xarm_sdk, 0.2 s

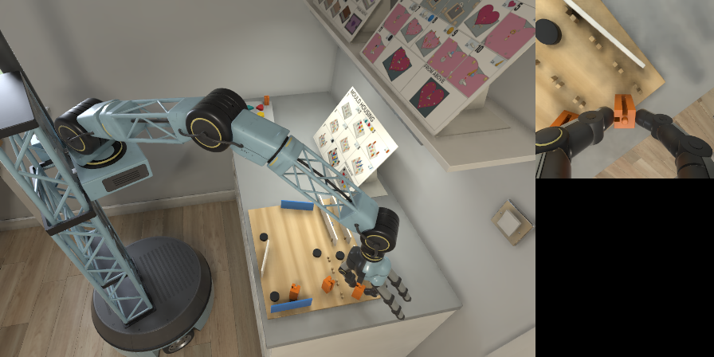R 534 -779 68, 2 -5 -100, 36 -93 6, 23, tips 0 -25 176, 30 124 157, 0 22 178, -30 124 157. Camera 50 -967 966, 41 57 -71, 82 -57 1
arm.set_servo_cartesian([534.0, -779.0, 67.8, 176.7, 0.1, 21.2])
arm.set_gripper_position(131)
arm.move_thumb(0.0, -24.6, 175.7)
arm.move_index(30.3, 124.4, 156.8)
arm.move_middle(0.0, 22.1, 178.3)
arm.move_ring(-30.3, 124.1, 157.1)

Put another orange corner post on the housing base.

arm.set_servo_cartesian([534.0, -779.1, 67.6, 176.7, 0.1, 21.1])
arm.set_gripper_position(35)
arm.move_thumb(0.0, -15.6, 172.7)
arm.move_index(30.3, 118.4, 161.8)
arm.move_middle(0.0, 6.1, 172.3)
arm.move_ring(-30.3, 118.1, 162.1)
